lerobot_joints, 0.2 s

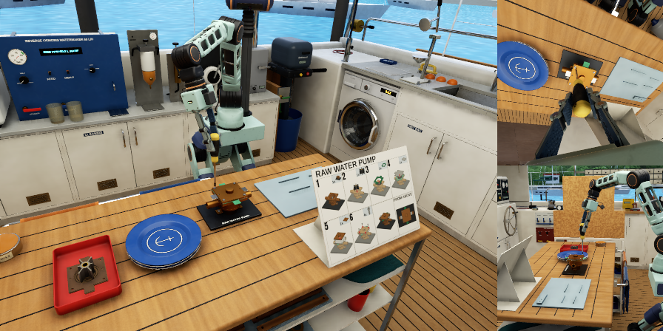R joints 24 24 -24 80 30 77 -85, 500 -283 272, 28 19 -94, -55 83 1, 32. Torso joints 238. Base. Camera 1389 -648 745, -75 43 -50, 47 88 5
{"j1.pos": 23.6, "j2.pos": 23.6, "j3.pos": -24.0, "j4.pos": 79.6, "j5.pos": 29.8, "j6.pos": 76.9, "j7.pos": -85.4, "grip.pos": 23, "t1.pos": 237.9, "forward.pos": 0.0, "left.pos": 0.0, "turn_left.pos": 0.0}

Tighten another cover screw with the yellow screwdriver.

{"j1.pos": 22.1, "j2.pos": 23.9, "j3.pos": -26.0, "j4.pos": 80.0, "j5.pos": 30.6, "j6.pos": 76.8, "j7.pos": -86.0, "grip.pos": 0, "t1.pos": 237.5, "forward.pos": -0.1, "left.pos": -0.1, "turn_left.pos": 0.0}
